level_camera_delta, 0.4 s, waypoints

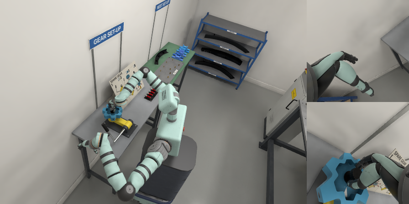R -159 1138 1037, 0 100 1, -65 0 76, 43, tips 12 11 104, 17 68 105, 3 67 105. L -233 1056 606, 0 100 0, 97 0 -25, 81, tips 13 10 103, 18 -89 104, 3 -89 105. Base. Camera 1301, 11 69 71, 99 -15 0

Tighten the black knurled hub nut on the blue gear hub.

R505501499499394500499t500500500i500500500m500500500 L500500500500500500500 B500500500
